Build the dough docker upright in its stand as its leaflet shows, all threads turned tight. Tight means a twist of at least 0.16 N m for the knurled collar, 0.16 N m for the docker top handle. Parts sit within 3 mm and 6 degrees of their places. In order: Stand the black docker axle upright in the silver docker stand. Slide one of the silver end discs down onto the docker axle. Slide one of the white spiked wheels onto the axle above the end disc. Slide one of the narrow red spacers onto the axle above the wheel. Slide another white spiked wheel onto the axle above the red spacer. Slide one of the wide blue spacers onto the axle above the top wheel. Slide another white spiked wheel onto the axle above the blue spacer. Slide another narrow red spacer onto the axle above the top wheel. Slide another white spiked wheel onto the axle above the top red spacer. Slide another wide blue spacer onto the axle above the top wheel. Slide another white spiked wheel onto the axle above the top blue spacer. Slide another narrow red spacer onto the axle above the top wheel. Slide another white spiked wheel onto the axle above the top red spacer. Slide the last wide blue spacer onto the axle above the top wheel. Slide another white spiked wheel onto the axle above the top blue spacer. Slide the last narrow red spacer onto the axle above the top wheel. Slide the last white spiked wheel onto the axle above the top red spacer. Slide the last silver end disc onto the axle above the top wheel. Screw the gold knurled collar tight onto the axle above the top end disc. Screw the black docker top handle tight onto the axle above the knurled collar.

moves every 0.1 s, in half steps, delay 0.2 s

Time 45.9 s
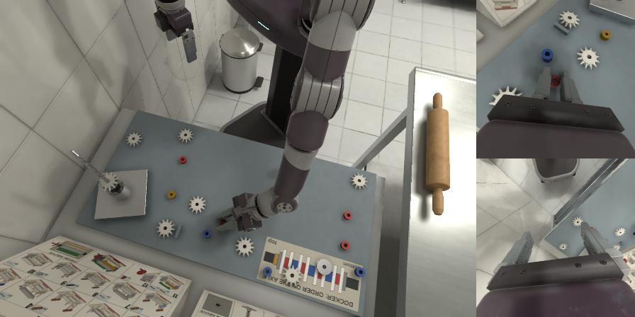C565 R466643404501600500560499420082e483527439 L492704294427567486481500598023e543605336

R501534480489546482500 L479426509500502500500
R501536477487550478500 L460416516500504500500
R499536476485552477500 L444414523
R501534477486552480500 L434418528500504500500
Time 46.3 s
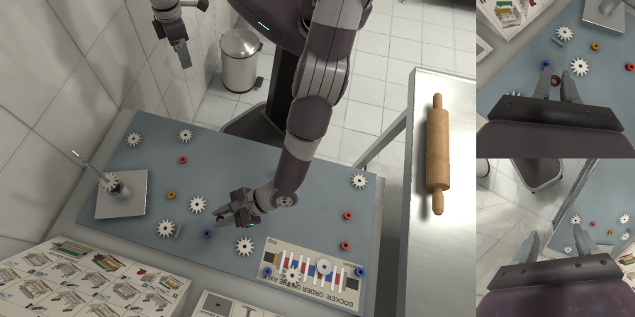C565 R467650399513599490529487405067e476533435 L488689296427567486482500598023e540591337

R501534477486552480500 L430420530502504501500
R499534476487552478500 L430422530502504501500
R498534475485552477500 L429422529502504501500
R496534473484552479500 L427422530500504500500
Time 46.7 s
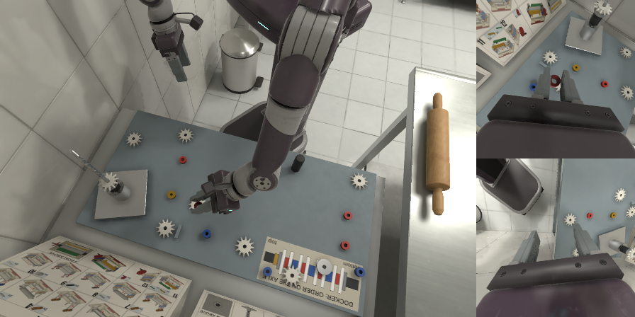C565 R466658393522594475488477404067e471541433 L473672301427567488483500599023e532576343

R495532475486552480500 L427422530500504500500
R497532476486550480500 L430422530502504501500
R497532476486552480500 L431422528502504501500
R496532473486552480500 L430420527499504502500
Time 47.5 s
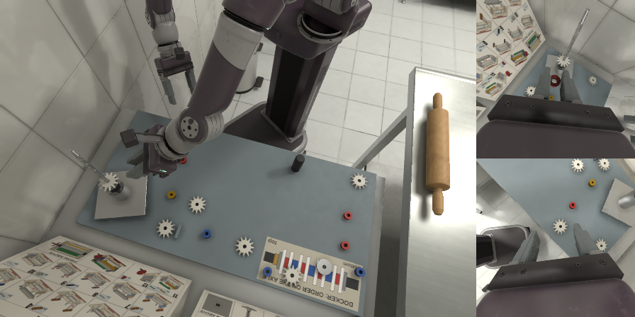C565 R464674381516579441417478449067e467563433 L442639313426567491488500599023e519553357

R494534476486552480500 L432430524500502500500
R493532478487552481500 L436444519502502501500
R494540479488552480500 L446468512
R493544481489546482500 L459484502
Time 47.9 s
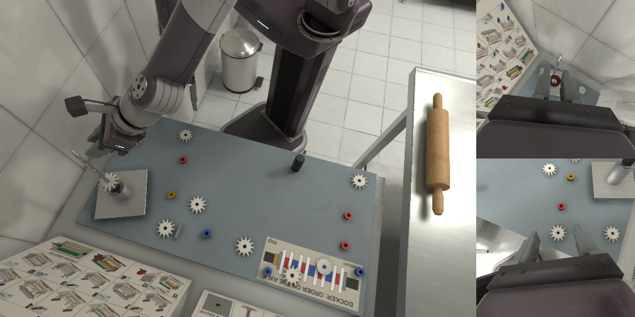C565 R462682375502571430401490487067e469574430 L427624318426567493490500599023e513548360

R496542489491530489500e516554493 L479494500e488508498
R500536497495516496500e513546503 Le496502499
R502522501498506499500e506528502 L502496504
R503510503
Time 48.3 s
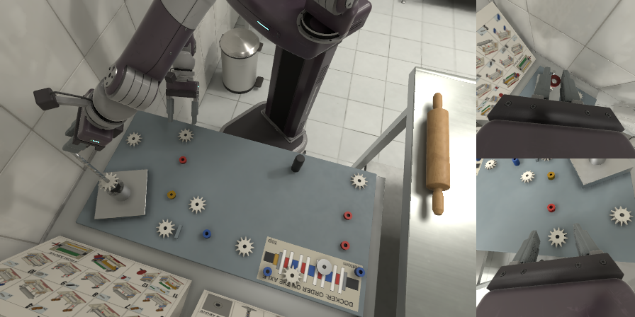C565 R461692372491567426401500512067e473585428 L421623318426567493490500600023e510549360

hold
hold
hold
L502498501
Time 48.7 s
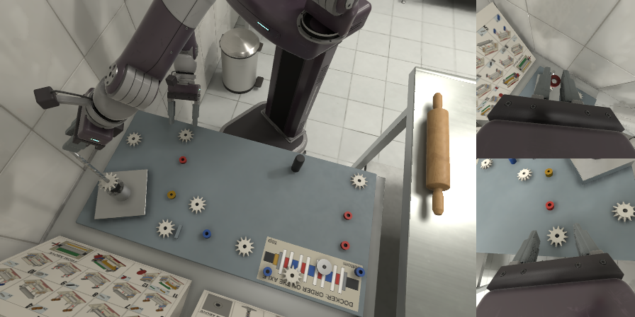C565 R461693372491567426401500512067e473587428 L421623318426567493490500600023e510549360

R501500498 L499498502
R502514488 L489498501
R500530479 L477500499
R498534480500502500500 L473506498
R499530489 L476506498
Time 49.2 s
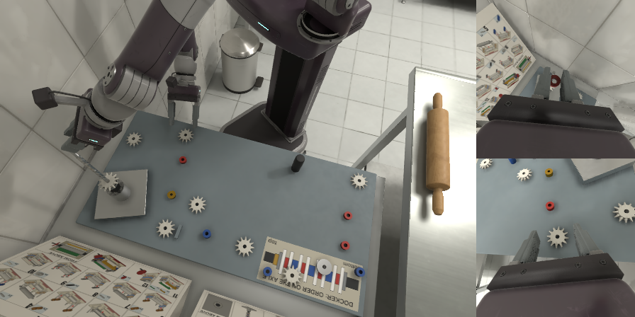C565 R461696370491567426401500512067e473591426 L419623318426567493490500600023e508550360

R501522496 L483506501
R503516503 L490506502
R500508503 L496512502
R500504503500500500464 L500518503
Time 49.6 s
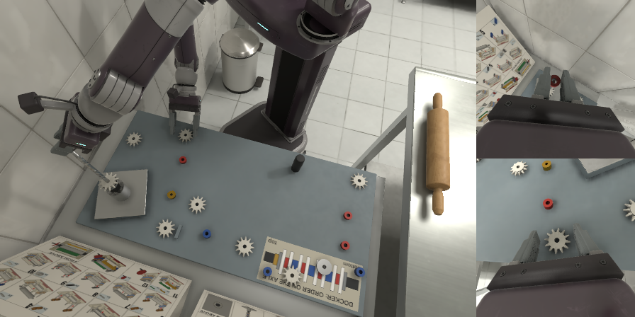C565 R461702367491567426401500512067e473596425 L414625317426567493490500600023e505554359

R502502501 L502524501
L502524501
L503522503
L502520504
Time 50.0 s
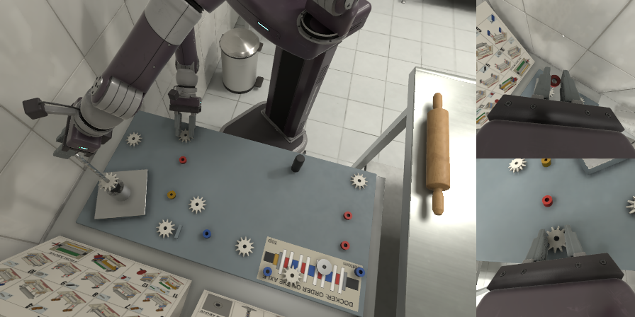C565 R461703368491567426401500512033e473597425 L413630317426567493490500600023e504557358

L500518503
L502516501
L503508503
hold
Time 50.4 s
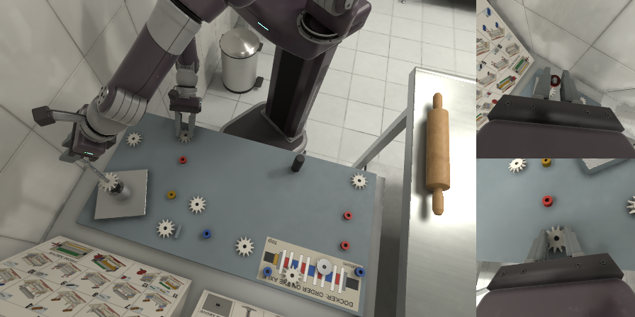C565 R461703368491567426401500512033e473597425 L413634317426567493490500600023e503560358

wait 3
L502498501
hold
hold
L502536501
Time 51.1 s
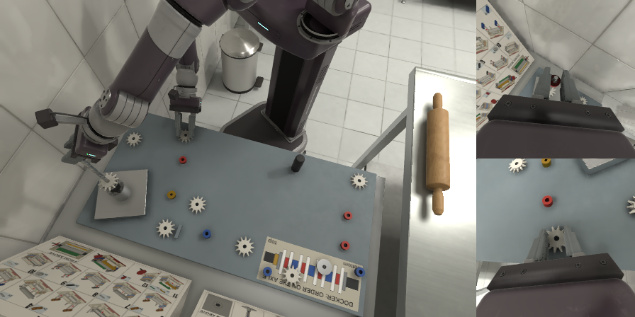C565 R461703368491567426401500512033e473597425 L413635317426567493490500600023e503560358

L502576501
L502598501
L502600501
L503600503
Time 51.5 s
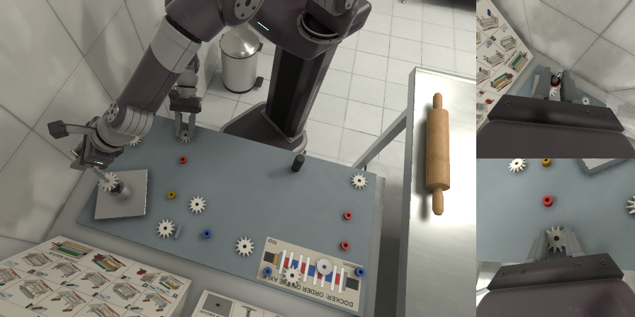C565 R461703368491567426401500512033e473597425 L413649317426567493490500600023e501570356

L503592503
L503576503
L502556501499500502512
L502528501
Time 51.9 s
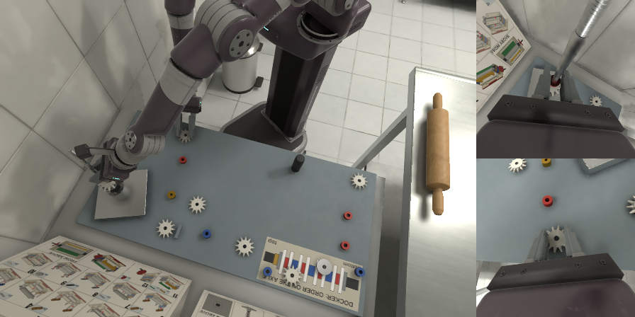C565 R461703368491567426401500512033e473597425 L413669317426567493490499600023e500587355

hold
hold
R500496500 L506496502
R500474500 L532490506
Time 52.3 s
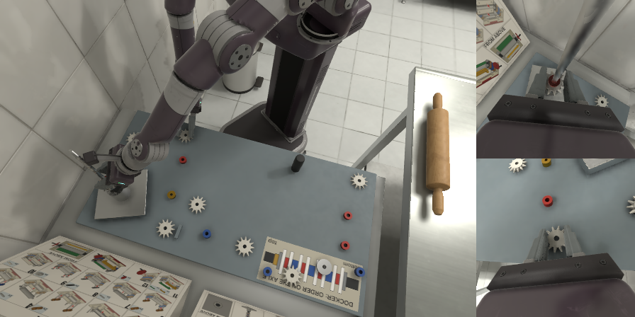C565 R461703368491567426401500512033e473597425 L414673317426567493491500600035e500591355

R495448496 L563482506
R483430483499502502500 L586480497500498500500
R468426467500504500500 L598486486500496500504
R452432451500504500500 L598500468500494500500
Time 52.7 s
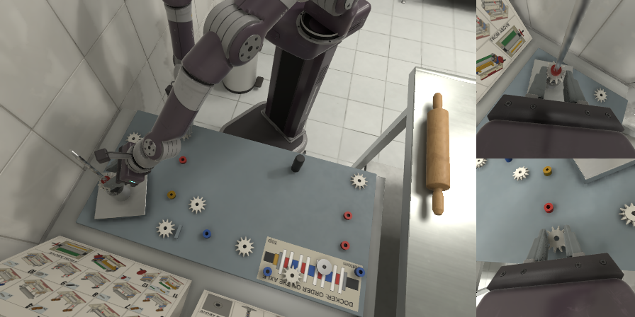C565 R459694366490567426401500513033e473588425 L425670317426567492490500599035e507584355

R440440441500504500500 L595514452501492498500
R434444439500506500500 L595520447501490498500
R436442440500506500500 L598518447501490498500
R438442440500506500500 L599516448498490499500
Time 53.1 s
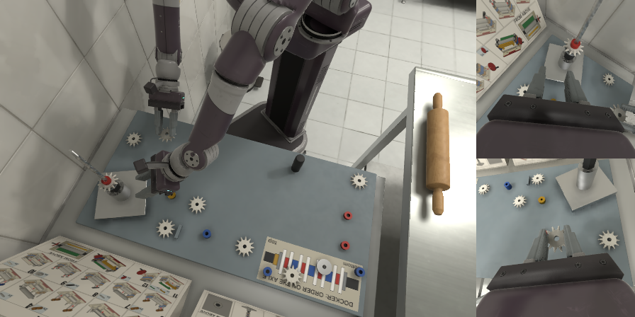C565 R446680353488567427401500517033e469580423 L447672307426567488484500599039e519582351

R438442440499508502500 L597514448498490499500
R439442443499508502500 L595514450500490500500
R439438443500506500500 L597516448500490500500e555520476
R442430448500508500500 L597516448500490497500
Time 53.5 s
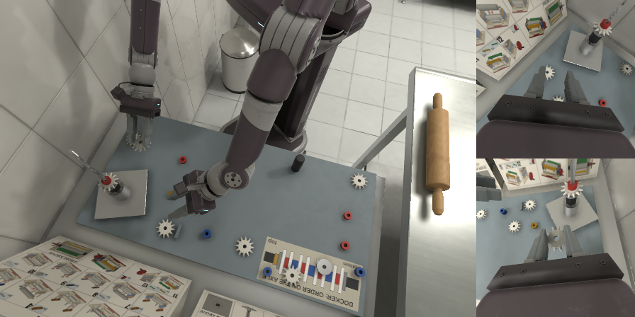C565 R433668340484567427402500522033e465575419 L468676296427566482476500597039e530583344

R448422456499510502500 L597516448500490497500
R462410468499512502500 L597516448500490500500
R474402481500512500500 L595514450500490500500
R488396495500514500500 L598514449498490499500
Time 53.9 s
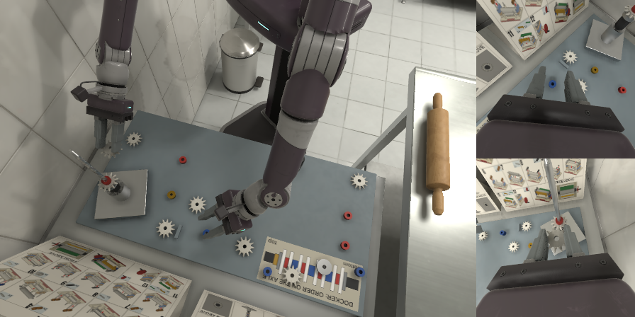C565 R421651329479567429404500528033e461567415 L489680283429567478470500595039e542587339

R502398510500514500500 L595514450498490499500
R513404519500512500500 L595514450500490500500
R517418520500512500500 L592514450500490500500
R509450502 L580516458498490499500
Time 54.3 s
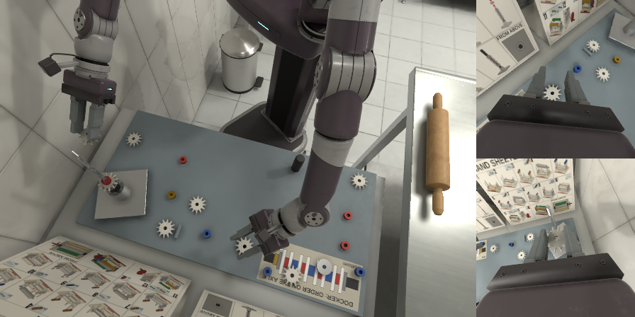C565 R420629329472567431407500538033e466549418 L510683271431567473463499593039e554593333

R497480482500502500500 L568518463498492499500
R491496482 L547524472498494499500
R494496492 L524530487
L511526496
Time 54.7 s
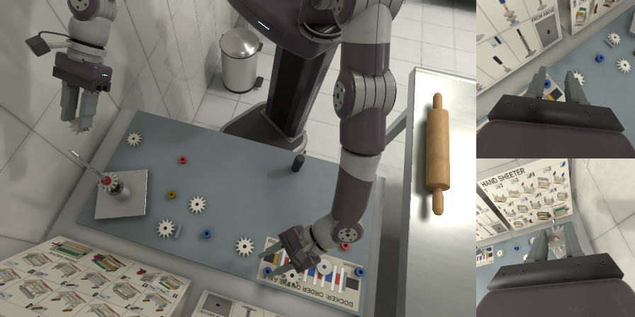C565 R420622327470566432409500541033e467546418 L526689262432567469458500591039e562600330

L504514501
L502504504500498500500
hold
hold
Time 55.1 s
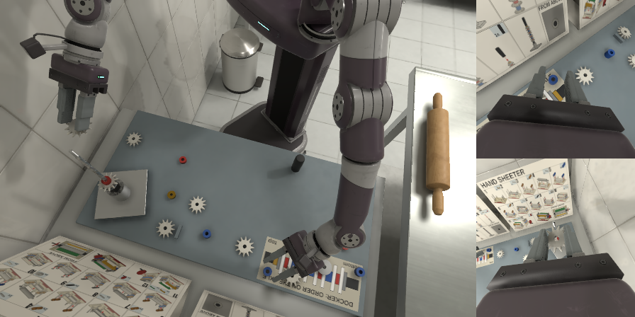C565 R420621327470567432409500541033e467546418 L527693262433567468457500590039e563605329

hold
hold
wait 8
R494500482 L490514499
R486502461 L481530494
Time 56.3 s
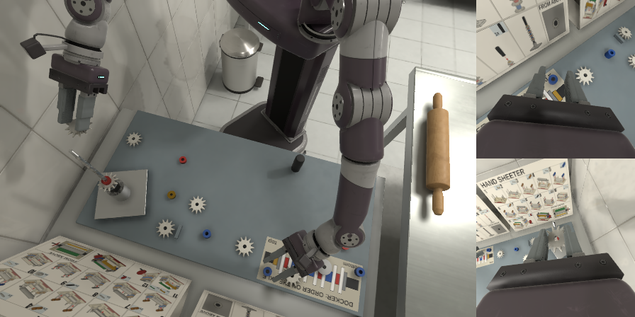C565 R420622327470567432409500541033e467546418 L527693262433567468457500590039e563605329

R482504456 L482532493
R482504459 L490528497
R489504472 L497520503
R495506485499502502500 L502512504
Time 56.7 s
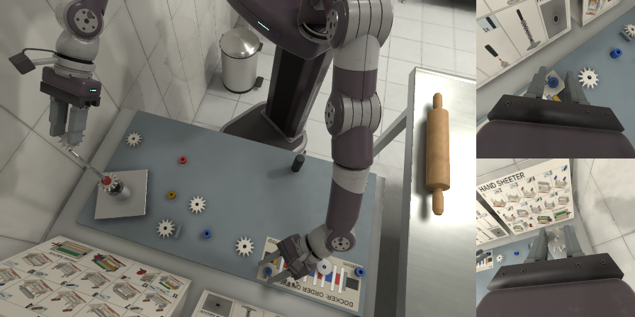C565 R417623317470567432409500541033e465556413 L523700260433567469457499590039e561613329

R500510494 L502510504
R502518501 L500512503
R500524503 L499508502
R500526503 L500504503498500499480
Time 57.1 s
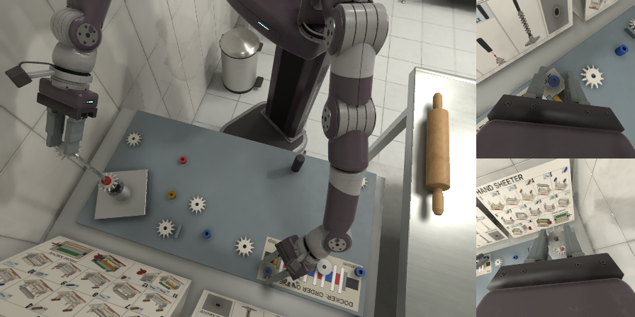C565 R416626315469567433409500542033e465561411 L523703260433567468457500590039e561617330

R500522503 L500500503
R502518504
R500516506
R500514506
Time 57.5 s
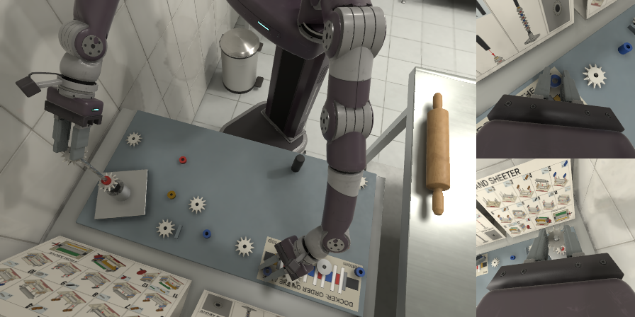C565 R416632315469567433409500542033e464564410 L523704260433567468457500590023e561618330

R499508504
hold
hold
hold
